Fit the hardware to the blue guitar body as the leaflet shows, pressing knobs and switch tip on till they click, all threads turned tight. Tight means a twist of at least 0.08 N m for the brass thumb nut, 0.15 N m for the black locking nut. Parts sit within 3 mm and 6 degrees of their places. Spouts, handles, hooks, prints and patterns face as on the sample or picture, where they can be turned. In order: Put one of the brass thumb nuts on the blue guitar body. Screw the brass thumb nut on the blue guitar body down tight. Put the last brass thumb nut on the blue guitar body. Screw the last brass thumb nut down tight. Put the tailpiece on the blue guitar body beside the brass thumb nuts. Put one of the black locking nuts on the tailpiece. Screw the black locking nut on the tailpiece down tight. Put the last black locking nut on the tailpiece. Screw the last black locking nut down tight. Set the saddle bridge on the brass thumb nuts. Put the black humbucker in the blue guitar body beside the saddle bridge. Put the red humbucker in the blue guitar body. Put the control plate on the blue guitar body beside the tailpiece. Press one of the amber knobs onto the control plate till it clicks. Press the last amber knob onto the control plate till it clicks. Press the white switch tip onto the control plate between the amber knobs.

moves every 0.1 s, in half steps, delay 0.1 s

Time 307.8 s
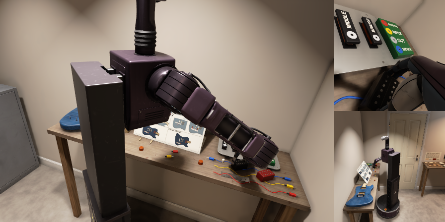C526 R598658431500600500597500525067t513500605i520580606m505580605r492534554l482533549e569588362

Rm500488499l501500498
Rm500488499r500500498l501501498
Rt501520500r500500498
Rr500500498l500500498
Rr500500498l500500498
hold
R497488501r500500498l500500498
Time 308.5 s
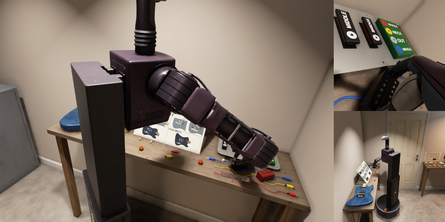C526 R598658431500600500597500524066t513501605i520579606m505579605r492534550l482534545e569588362

R499472502
R499448502
R498428499r499501499l500501499
R497412501
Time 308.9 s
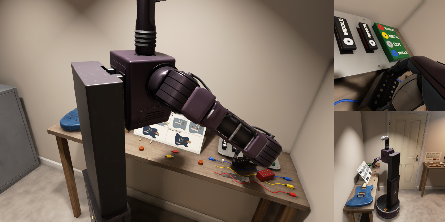C526 R598652431500600500597500524066t513501605i520579606m505579605r492534549l482533544e570586361

R497396501e526448485
R495388502e533426490
R488386502r500501499l500501499e536408498
R465408505e531408509
